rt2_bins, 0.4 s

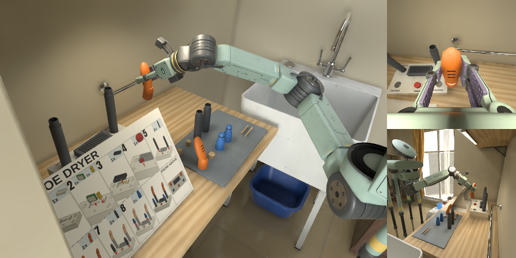R 904 71 1097, 81 17 -56, 20 -98 0, 35. Base. Camera 269 591 1514, 50 -62 -61, -75 -66 6

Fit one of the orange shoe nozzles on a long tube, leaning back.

0 176 174 151 130 119 131 255 128 128 128
